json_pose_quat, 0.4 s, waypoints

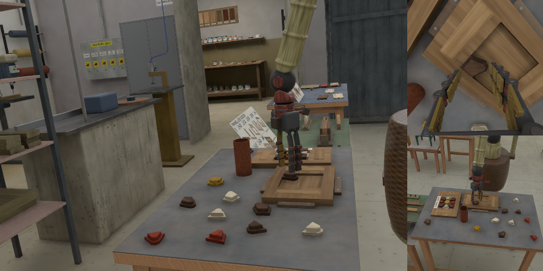R 493 -46 67, 0 0 -100, -78 63 0, 59. Base. Camera 171 1156 469, 45 -86 -22, -89 -44 -11
{"arm": {"position": [0.493, -0.046, 0.067], "rotation": [0.001, 0.430, -0.903, -0.001], "gripper": 0.059}, "base": [0.000, 0.000, 0.000]}

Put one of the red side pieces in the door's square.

{"arm": {"position": [0.555, 0.079, 0.075], "rotation": [0.002, 0.399, -0.917, 0.001], "gripper": 0.041}}
